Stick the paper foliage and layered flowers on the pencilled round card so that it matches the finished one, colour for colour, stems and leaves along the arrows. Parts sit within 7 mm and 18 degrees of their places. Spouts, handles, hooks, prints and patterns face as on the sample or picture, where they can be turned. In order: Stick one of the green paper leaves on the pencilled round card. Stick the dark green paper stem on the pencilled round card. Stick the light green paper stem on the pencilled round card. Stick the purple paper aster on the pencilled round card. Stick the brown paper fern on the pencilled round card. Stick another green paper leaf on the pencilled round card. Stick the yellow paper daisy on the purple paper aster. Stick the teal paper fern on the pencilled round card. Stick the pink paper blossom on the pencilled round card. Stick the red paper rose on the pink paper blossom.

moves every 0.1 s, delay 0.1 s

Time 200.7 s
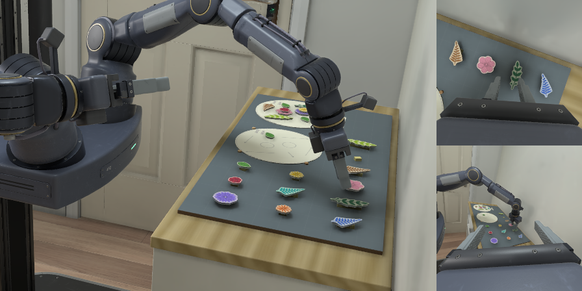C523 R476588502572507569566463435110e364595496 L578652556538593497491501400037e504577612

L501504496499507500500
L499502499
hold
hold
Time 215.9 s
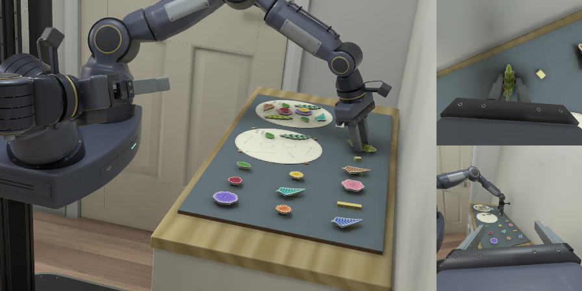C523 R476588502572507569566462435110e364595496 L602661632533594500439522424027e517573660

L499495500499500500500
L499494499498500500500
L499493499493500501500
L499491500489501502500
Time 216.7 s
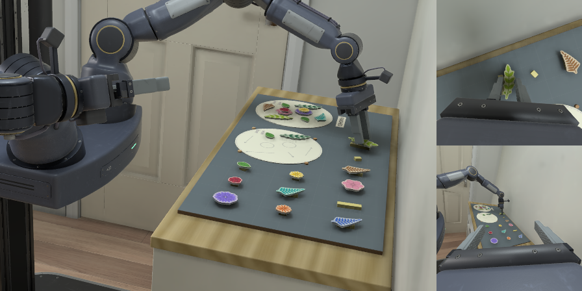C523 R476588502572507569566462435110e364595496 L602655631529593479438501422026e516574670

hold
hold
hold
hold
L498494501499503500500
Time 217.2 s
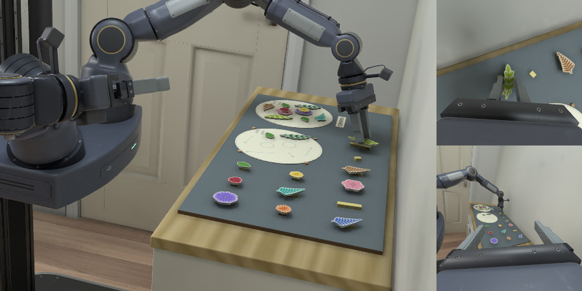C523 R476588502572507569566462435110e364595496 L602655630528593478437501422026e516574671

L497488500499507500500
L493485499500513500500
L488486497500518500500
L483488496500520500500
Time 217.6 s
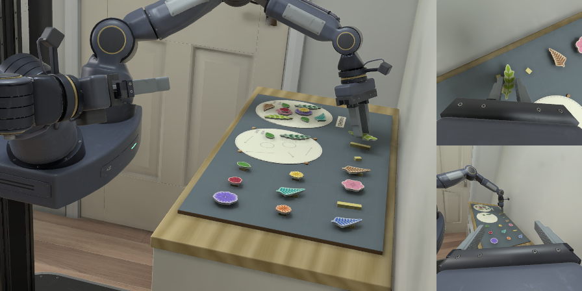C523 R476588502572507569566462435110e364595496 L599650630524593473425500433026e515573674

L480490496500521500500
L478493495500521500500
L479496495500521500500
L478498495500521501500
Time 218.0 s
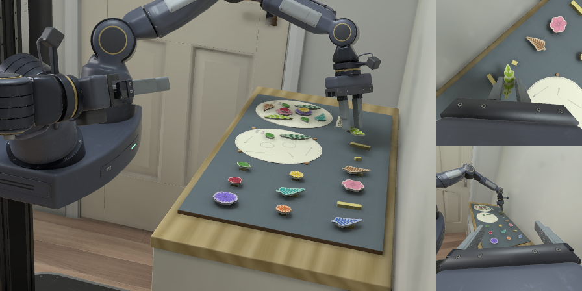C523 R476588502572507569566462435110e364596496 L591647627516593467409500458026e513571678

L478499495500521500500
L478500496500521500500
L478499495500521500500
L478499496500520501500
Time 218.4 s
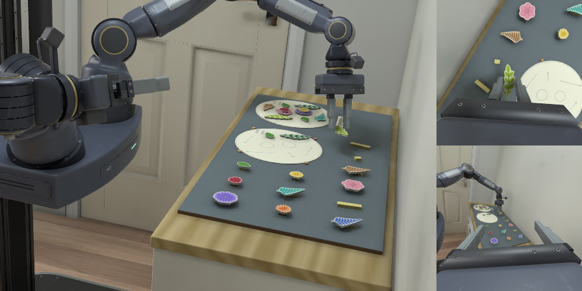C523 R476588502572507569566462435110e364595496 L581647625504593464400500490026e512571681

L478499496500520501500
L478499496499521500500
L479500496499521500500
L478500496500521500500
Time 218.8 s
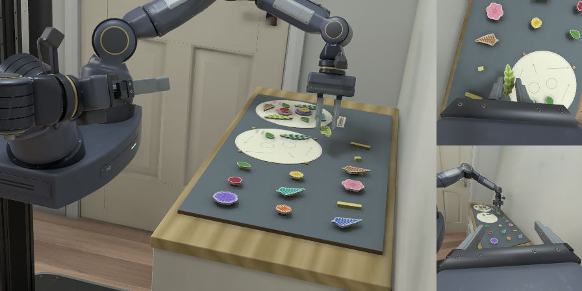C523 R476588502572507569566462435110e364595496 L573647623493593464402500520026e512572682

L478500496500520500500
L478499497500520500500
L478499498500521500500e501503502
L479499497500521500500e502504501
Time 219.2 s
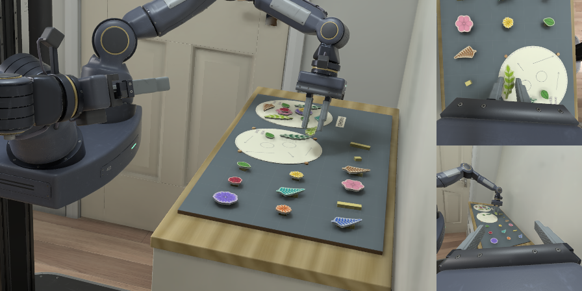C523 R476588502572507569566462435110e364596496 L564647621483593468412500548026e512572683

L479500497500521500500
L478499496500521500500
L478499497500521500500
L479499497500520500500
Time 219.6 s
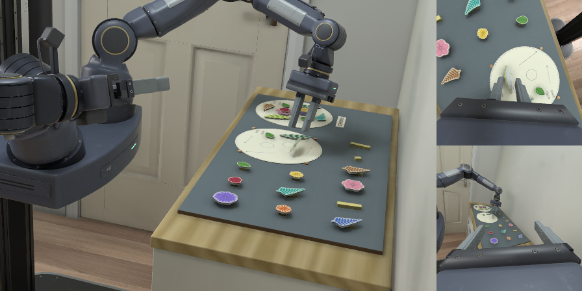C523 R476588502572507569566462435110e364595496 L557647619476593474427500569026e512572683

L479500498500520500500
L479500497500521500500
L479500498500521500500
L478501497500521500500
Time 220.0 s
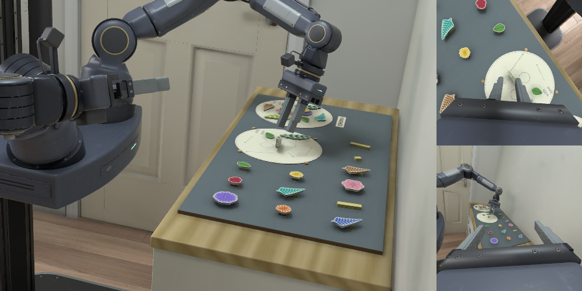C523 R476588502572507569566462435110e364595496 L548647618469593482451500587026e512572681

L479504498500520500500
L480508498500521500500
L482512499500521500500
L484514499500520500500
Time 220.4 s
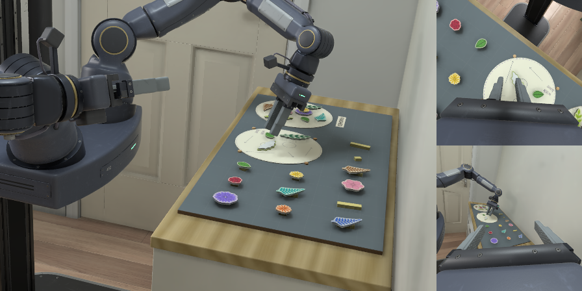C523 R476588502572507569566462435110e364595496 L539651617465593493482500598026e513572679

L488513500500519500500
L493510500500513500500
L496507501500507500500
hold
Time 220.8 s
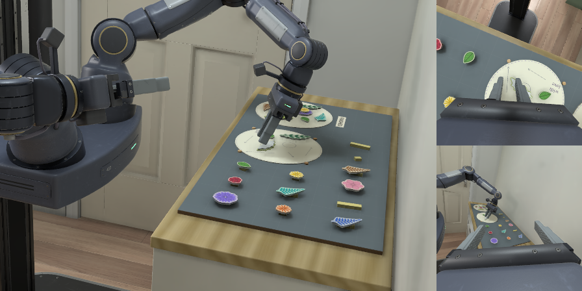C523 R476588502572507569566462435110e364595496 L537655616464593499498500600026e515575677

hold
L500500501
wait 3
R500500502497500499460 L500499501500498500509
R502503505494500498460 L500499501500495500500
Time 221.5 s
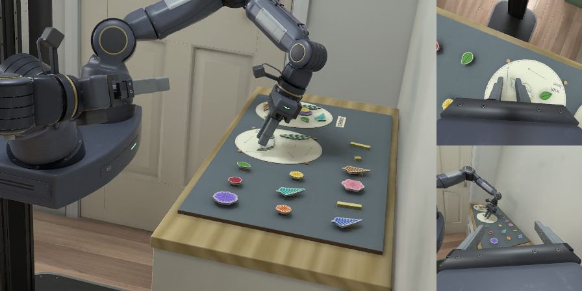C523 R476588502572507569566462435110e364595496 L537656616464593499498500600026e515575677

R507509512490499496460 L501500502500490499500
R512516519486499495460 L501500504501486499500
R518523526484499494460 L502499506501484498500
R522527531483499494460 L503499507501484498500e495496511
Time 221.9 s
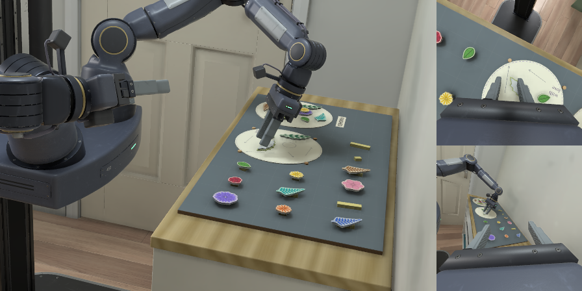C523 R481595509572515568563446444070e366596494 L538656617466594494480499598035e513573680

R524530534483499494460 L503499507501484498500
R524530535483500494464e512504491 L504499507500484498500
R524530534483500494500e515502490 L503499507500485499500
R524530534483499494500e519500488 L504499508501484499500
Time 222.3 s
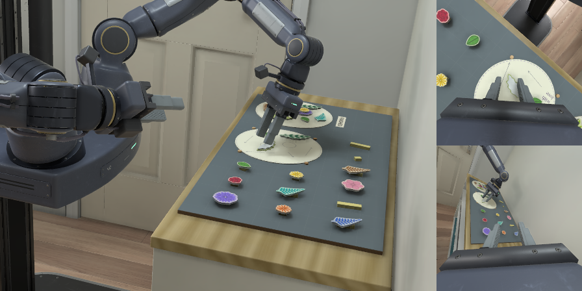C523 R490606521573523565559431458026e371598491 L539656620470595488461499592035e511571684

R525530533483499494500e523495487 L504499507501484498500
R524530533483499494500e527491487 L503499508501484498500
R524530534483500494500e531487487 L503499508501484498500
R524530533483500495500 L504499507501484499500
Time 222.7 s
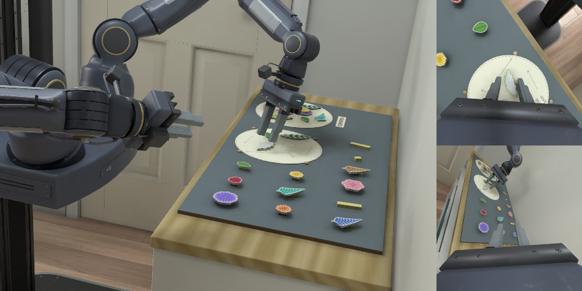C523 R502620536574532559552417479026e382595485 L541655623476596483438499579035e508568687

R524529532483500495500 L504499507500485498500
R525530533483499494500 L504499507500485498500
R524529533483499494500 L503499506501485498500
R523527530484500495500 L502499504501486499500
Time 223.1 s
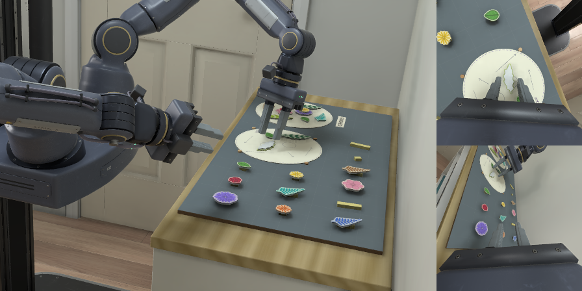C523 R511631548576537553545411497026e403584482 L543655625482596480424500566035e504564689

R519522524484500495500 L501499503501490499500
R514517517484500495500 L500499502500494500500
R508509510488500496500
R503504504494500498500
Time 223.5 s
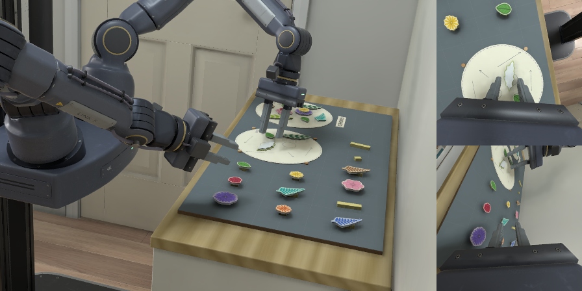C523 R518640558579542544538409519026e425569489 L543655626485596478417500555035e503563689

R500501501498500499500
hold
hold
hold
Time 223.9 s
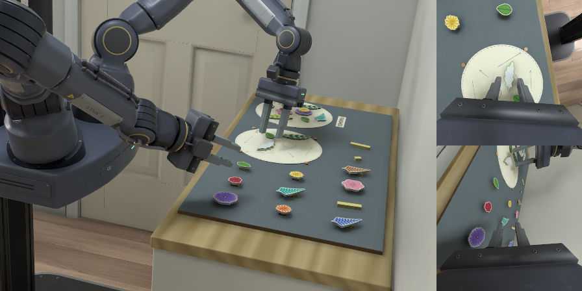C523 R519640558580542543537409520026e426568490 L543655626485596478417500555035e503563689

hold
R499499500 L499499499
hold
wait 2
L497506497500501499500
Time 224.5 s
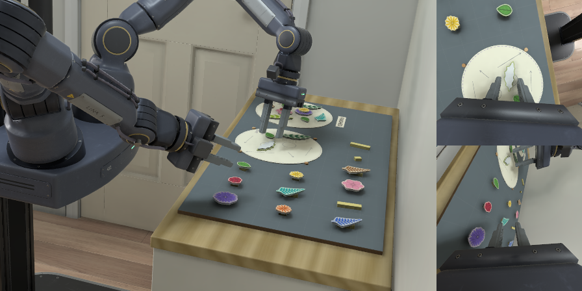C523 R518640558580542543537409520026e426568490 L543655626485596478417500555035e503563689

L495512495500502499500
L495514494
R499499501 L496511497
L498507499
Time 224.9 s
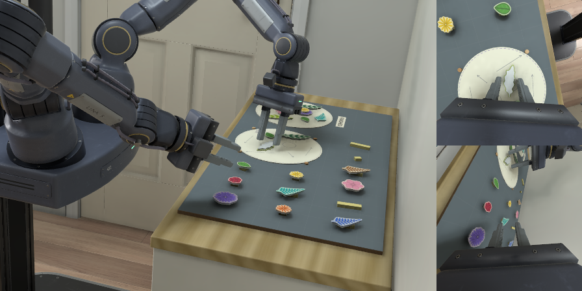C523 R519640558580542543537409520026e426568490 L542660624485597479418500557035e505565688

L498505500
R499499500
L499501500
hold
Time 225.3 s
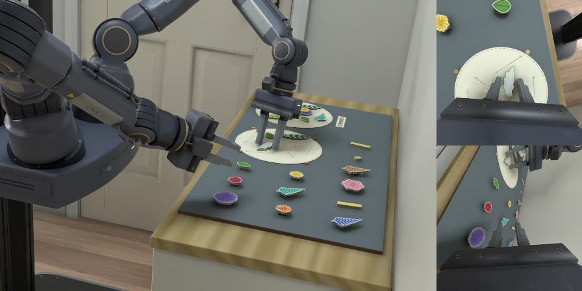C523 R518640558580542543537409520026e426568490 L542661624485597479418500557035e506565687

L500500500500500500492
hold
L499500500
hold
L499499500
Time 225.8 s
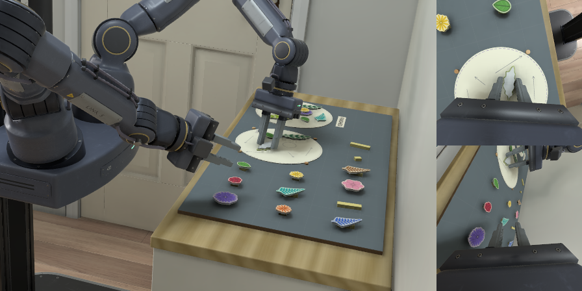C523 R518640558580542543537409520026e426568490 L542661624485597479418500557027e506565687

L499498500
L499496500
L499494500
L499495500
